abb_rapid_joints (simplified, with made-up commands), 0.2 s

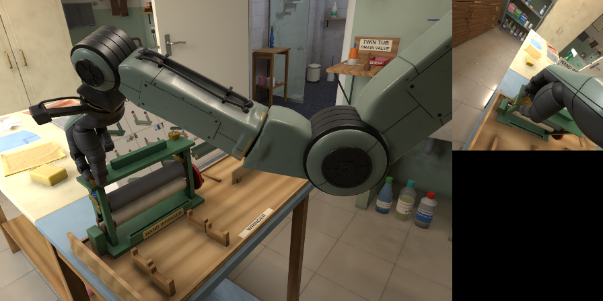R joints 23 35 82 -21 -86 32, 699 -328 987, 1 0 -100, 50 -86 1, 19, tips 20 37 148, 30 75 150, 8 76 150, -13 52 67. Torso joints 692. Base. Camera 540 223 1282, -16 -88 -45, -98 20 -4
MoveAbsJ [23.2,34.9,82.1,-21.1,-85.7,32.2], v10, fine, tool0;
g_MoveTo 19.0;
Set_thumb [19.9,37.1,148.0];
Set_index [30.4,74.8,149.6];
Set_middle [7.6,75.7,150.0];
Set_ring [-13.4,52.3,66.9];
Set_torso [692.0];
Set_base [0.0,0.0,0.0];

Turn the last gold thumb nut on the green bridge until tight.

MoveAbsJ [21.5,37.2,78.3,-27.0,-89.5,43.1], v150, fine, tool0;
g_MoveTo 4.5;
Set_thumb [23.5,68.4,135.4];
Set_index [27.8,58.1,143.6];
Set_middle [6.9,58.2,141.7];
